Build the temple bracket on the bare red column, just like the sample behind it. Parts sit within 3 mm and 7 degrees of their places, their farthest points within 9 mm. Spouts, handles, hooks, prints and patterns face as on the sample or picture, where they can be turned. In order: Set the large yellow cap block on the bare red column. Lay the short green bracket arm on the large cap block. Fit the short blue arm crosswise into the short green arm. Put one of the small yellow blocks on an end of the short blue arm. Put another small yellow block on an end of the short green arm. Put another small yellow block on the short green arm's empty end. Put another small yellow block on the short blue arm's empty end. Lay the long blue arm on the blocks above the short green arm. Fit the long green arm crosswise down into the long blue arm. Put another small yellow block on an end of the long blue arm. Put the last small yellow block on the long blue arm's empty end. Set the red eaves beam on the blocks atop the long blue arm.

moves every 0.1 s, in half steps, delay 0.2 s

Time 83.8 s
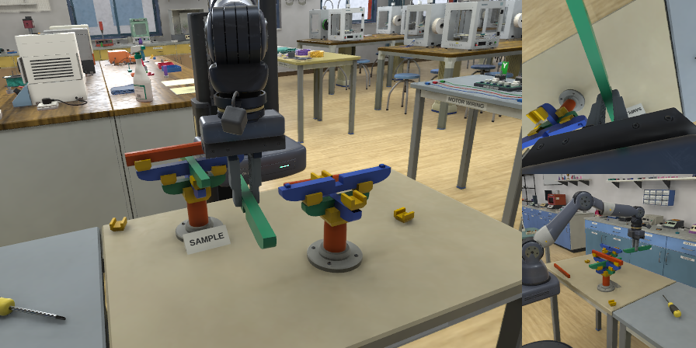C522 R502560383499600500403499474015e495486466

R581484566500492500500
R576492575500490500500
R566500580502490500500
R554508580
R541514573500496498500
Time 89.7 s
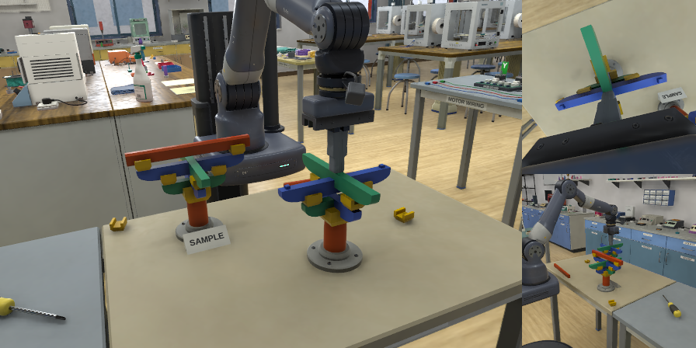C522 R535562409500600498407499463000e507474482

hold
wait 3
R498532504
R498512504
R498510504
R498510504
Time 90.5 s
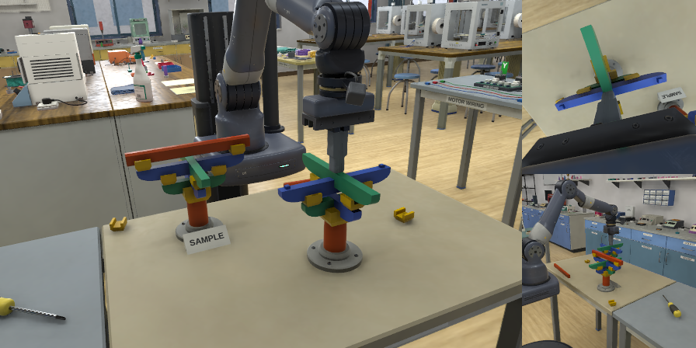C522 R535562409500600499407499463000e507474482

hold
R498510502
R498508502
R498500502
R496490502
R490482499
R482480495500504500500
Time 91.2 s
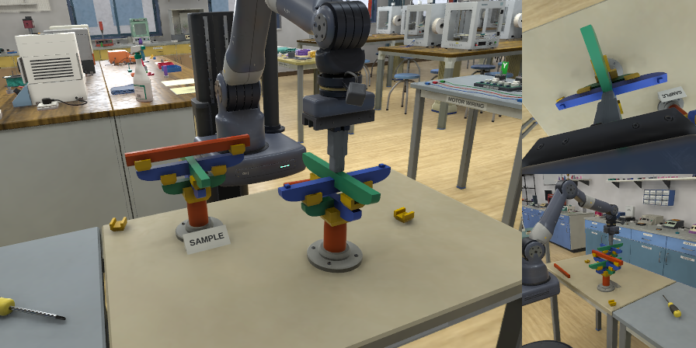C522 R535561409500600500407500463000e507474483

R477488494500518500500
R479494493500530500500
R482498495500536500500
R484500495500538500510
R486502495500538500507
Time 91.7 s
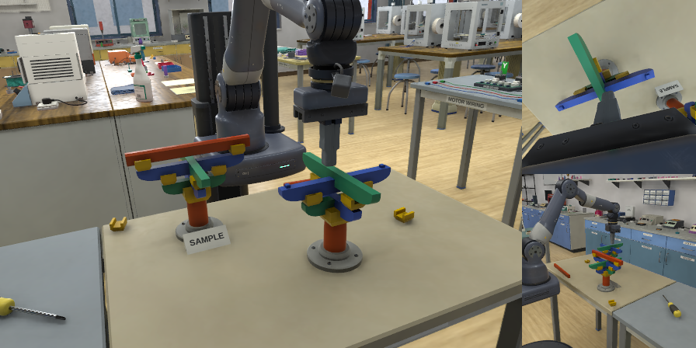C522 R530558407500600500402500481000e504473482

R488502497500536500507
R488502497500536500500
R486502497500538500509
R486502497500538500500
R486504497500536500504
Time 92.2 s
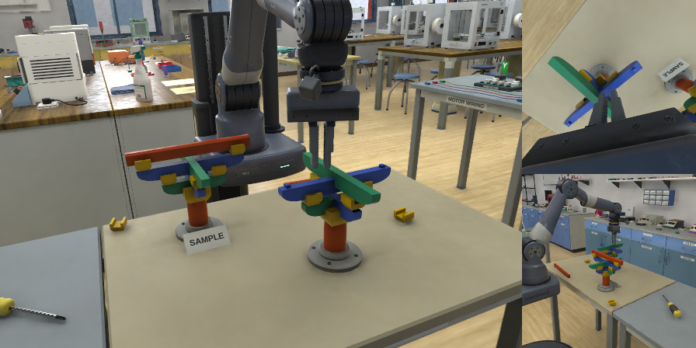C522 R527559405500600500401500516014e503474481

R486504497500536500500
R488504497500538500505
R488504497500538502500
R488506497500536502505
R488506497498536500500
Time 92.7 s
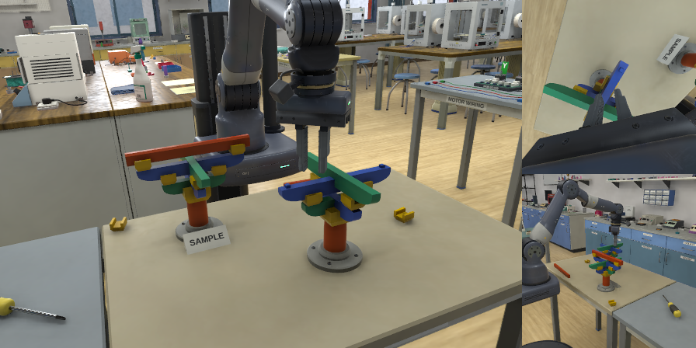C522 R523560404500600500413500550023e502474480

R488506497498536500504
R488506499500536500500
R490510499500538500500
R490510499500538500500
R490510499500536500500
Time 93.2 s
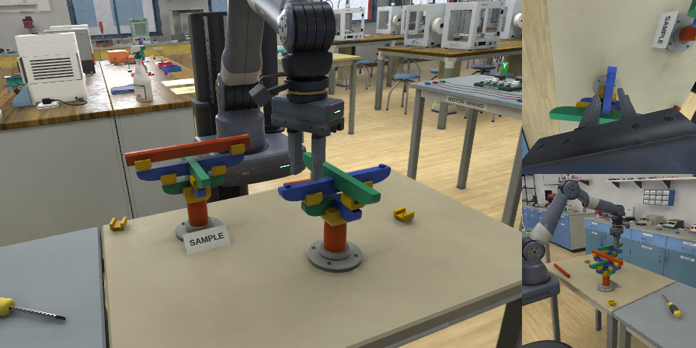C522 R521562403500600500433500574032e501475479

R492512499500536500500
R492516499500536500500
R492520499500524500500
R494522500
R498514500498502500500
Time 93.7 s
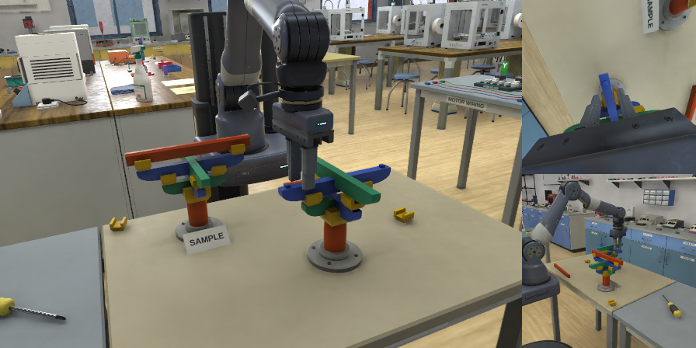C522 R519566402500600500461500592032e500476478

hold
R498498502500500500500
R498498502
hold
R500496500
R500492500500500500468
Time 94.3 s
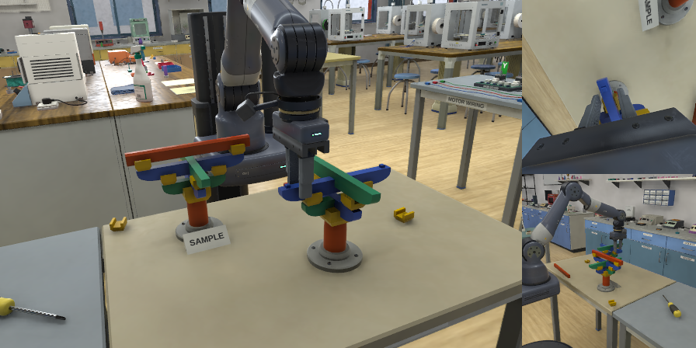C522 R518568402500600500463500593032e500477477

hold
hold
hold
hold
hold
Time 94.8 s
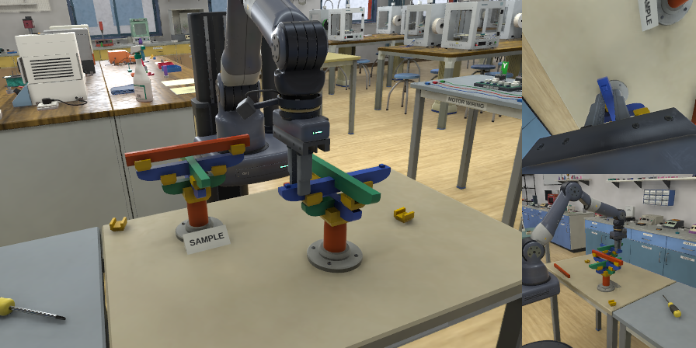C522 R518567402500600500463500593016e501477477

hold
R496500500
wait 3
R498498502
hold
hold
R498500502500500500513
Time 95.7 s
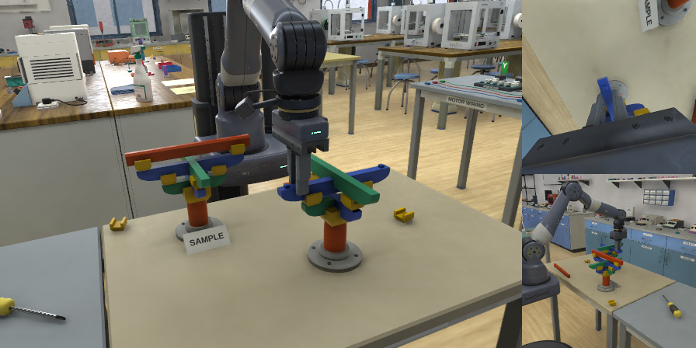C522 R518567402500600500463500593015e500477477

hold
hold
hold
R502498502
R510498505
R519498509
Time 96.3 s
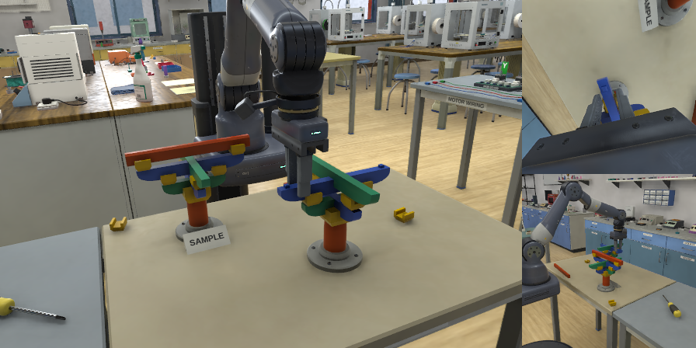C522 R518568402500600500463500593028e500477477

R529498514
R537498517
R539498517
R533498514
R521498511
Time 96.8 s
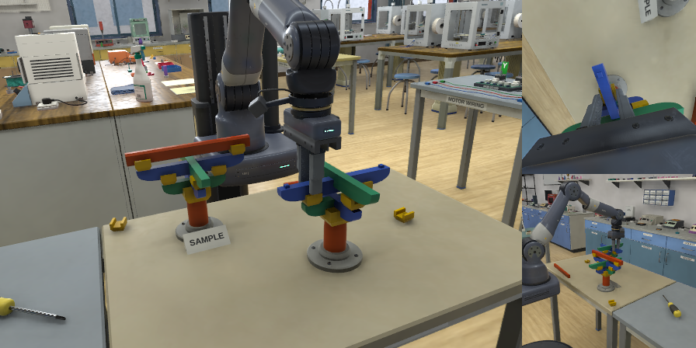C522 R526568405500600500463500593028e504476479

R511498507
R504498504
hold
hold
R502500502
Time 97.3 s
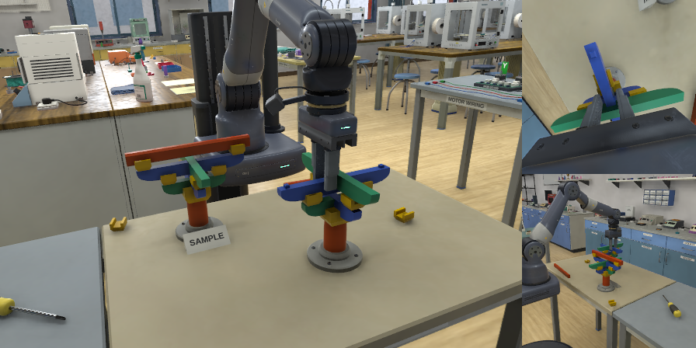C522 R530567407500600500463500593028e505476479

R504500504
R504498504
R502498504
hold
R500498502
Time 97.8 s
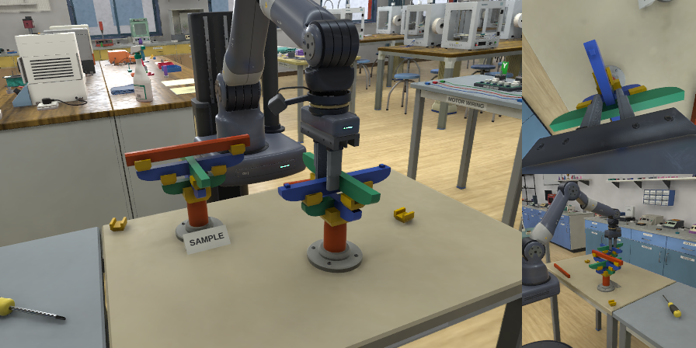C522 R531568407500600500463500593028e506476480

R500498502
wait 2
R496496500
R494490498
R492478499500498500500
R494468500500494500500
R496466500500482500500
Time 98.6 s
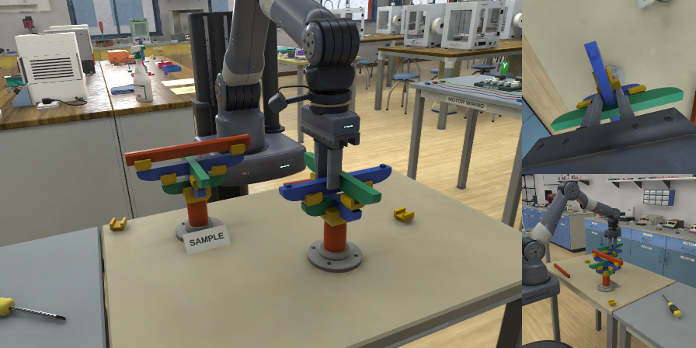C522 R530566407500600500463500593028e505475480

R498470500500470500500
R498474500500464500500
R498478502500464500500
R498480502500462500500
R500480502500464502500
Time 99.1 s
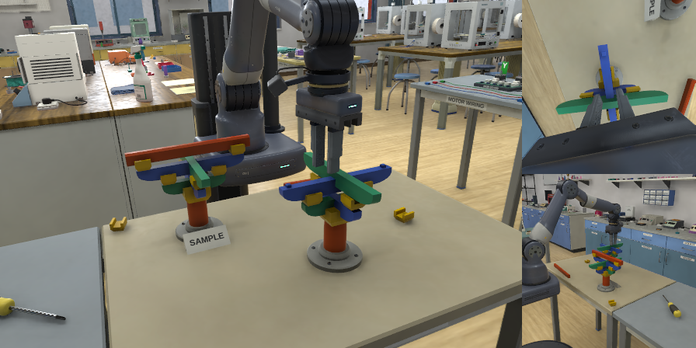C522 R530558407500600500440500580028e504474482

R500480502498464502500
R502480502500462500500
R502480502500462500500
R502480502500464502492
R504480504500462502500
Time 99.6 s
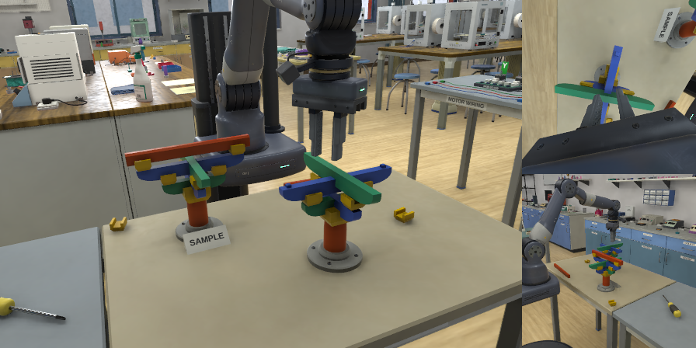C522 R530553407499600500416499554028e504473484

R506480506500464500500
R508482505500464500500
R510486505500462500500
R513498507502462502500
R511506507502464502500
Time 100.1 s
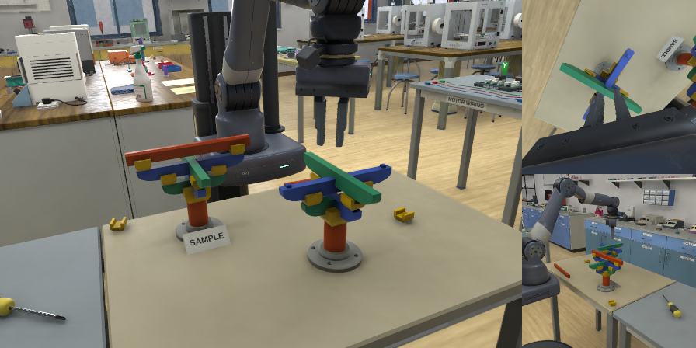C522 R532548408498600499403498525020e505472485

R508512505500464502500
R504516504500462500500
R504518504502464500500
R502518504502464502500
R502522504500462502500
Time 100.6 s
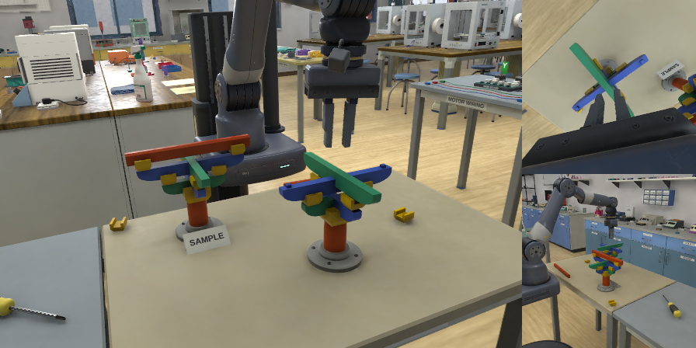C522 R535551409497600499401497490020e507473485

R500524502500466500500
R498526502500478500500
R498524500500492500500
R498516502500498500500
R498506502
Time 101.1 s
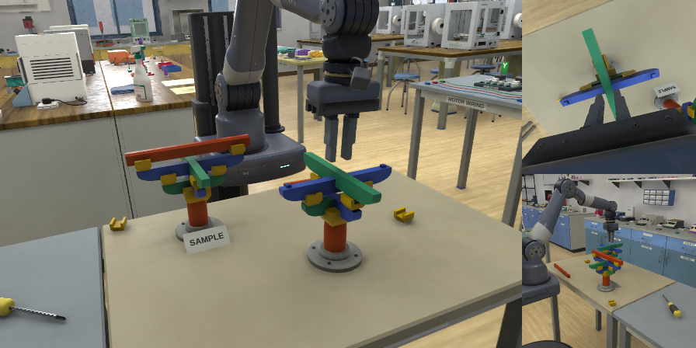C522 R535558409496600498407496464020e508474483

hold
hold
R498506500
R496512500
R496516502
R498514502
